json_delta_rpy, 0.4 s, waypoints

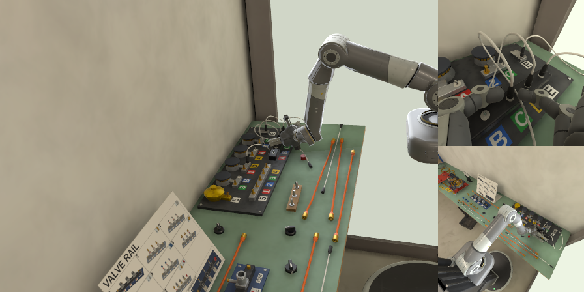R 707 -290 60, 65 -63 -43, -68 -73 5, 22, tips 0 -24 158, 30 125 157, 0 21 160, -30 124 157. Base. Camera 273 1548 1019, 33 -82 -46, -94 -32 -12

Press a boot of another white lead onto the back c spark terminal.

{"arm": {"position": {"x": 4.2, "y": -2.7, "z": 6.9}, "rotation": {"roll": 14.2, "pitch": 12.2, "yaw": 17.6}, "thumb": {"thumb_x": 0.0, "thumb_y": 0.2, "thumb_z": 0.1}, "middle": {"middle_x": 0.0, "middle_y": 0.5, "middle_z": 0.3}, "ring": {"ring_x": 0.0, "ring_y": 0.1, "ring_z": 0.0}}}
